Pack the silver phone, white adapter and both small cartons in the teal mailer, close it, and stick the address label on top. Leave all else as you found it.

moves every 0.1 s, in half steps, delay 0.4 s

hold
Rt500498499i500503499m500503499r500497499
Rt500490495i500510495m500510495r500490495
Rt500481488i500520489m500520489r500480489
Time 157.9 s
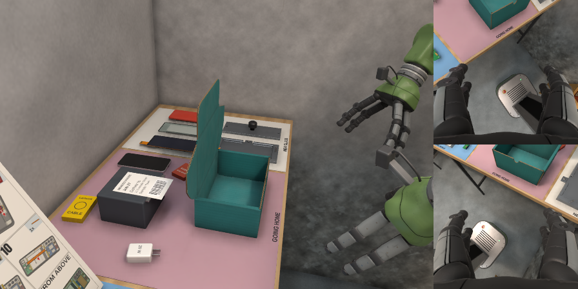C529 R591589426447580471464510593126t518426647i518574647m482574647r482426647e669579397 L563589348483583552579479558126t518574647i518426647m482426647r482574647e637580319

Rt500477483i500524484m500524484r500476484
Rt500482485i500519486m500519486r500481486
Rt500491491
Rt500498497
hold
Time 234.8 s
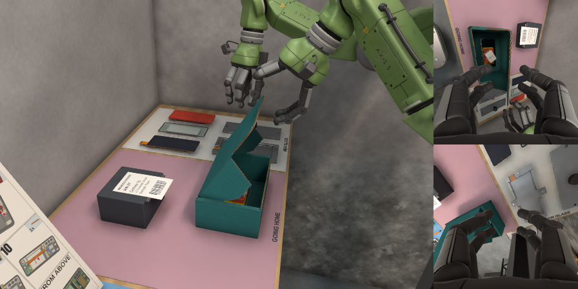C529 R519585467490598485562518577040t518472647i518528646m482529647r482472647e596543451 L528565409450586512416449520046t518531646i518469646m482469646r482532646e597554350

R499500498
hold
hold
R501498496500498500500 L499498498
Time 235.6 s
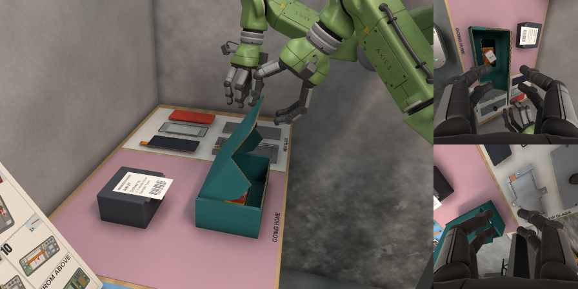C529 R519585466490598485562518577040t518472647i518528646m482529647r482472647e596543451 L528565409450586512416449520046t518531646i518469646m482469646r482532646e597554350

R436546413511468501500t500483500i500518500m500518500r500482500 L485518500t500496500m500504500
R432548408511466501500t500483499i500518500m500518499r500482499 L490516501t500496500i500504500m500504500r500496500
R434550407510468499500t500486499i500515499m500515499r500485499 L494512500t500496500i500504500m500504500r500496500
R440552412508470500500i500509500 L498508501t500496500i500504500m500504500
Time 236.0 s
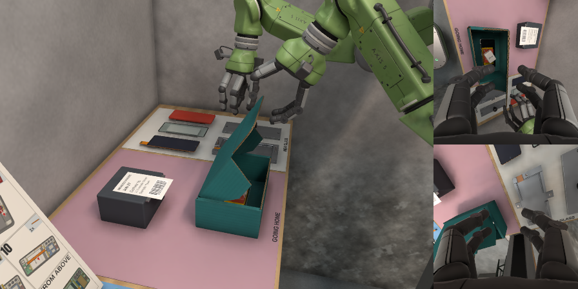C529 R513590458491599487552515584066t518458647i518541647m482541647r482459647e590544448 L525566410452587511416450520037t518527646i518474646m482473646r482528646e595554352

R456554430505478503500t500496500i500504500m500504500 L500502500t500496500i500504500m500504500r500496500
R475554451503486503500t500499500 Lt500496500i500504500m500504500
R494548475 Lt500496500i500504500m500504500r500497500
R505538490 Lt500496500i500504500m500504500r500496500
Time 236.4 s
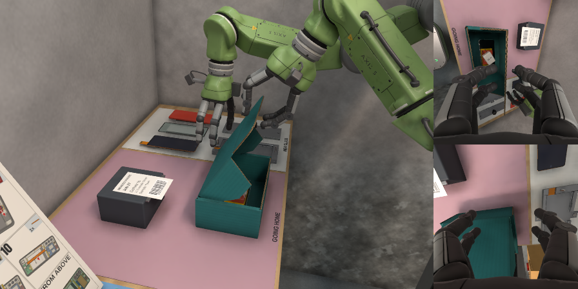C529 R498601439496600494531507595108t518438646i518562647m482562647r482439647e576541441 L523570410452587511415451520027t518522646i518479646m482478646r482523646e595555352

R510524499 Lt500496500i500504500m500504500
R510510499 Lt500496500i500504500m500504500r500497500
R506502500 Lt500496500i500504500m500504500r500497500
Lt500496500i500504500m500504500r500497500
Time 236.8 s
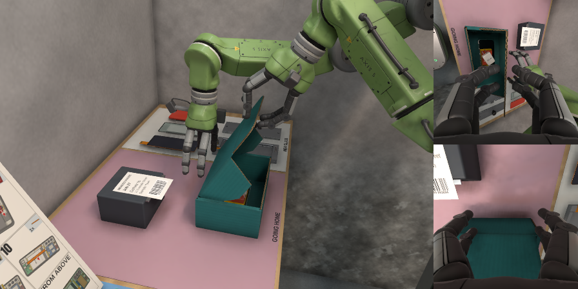C529 R493613430495600496522505597112t518436646i518564647m482564647r482436646e573541438 L522570410452587511415451520016t518516646i518484646m482483646r482519646e595555352

Lt500496500i500505500m500504500r500497500
Lt500496500i500505500m500504500r500497500
Rr500500501 Lt500496500i500505500m500504500r500496500
Lt500501500i500501500m500504500
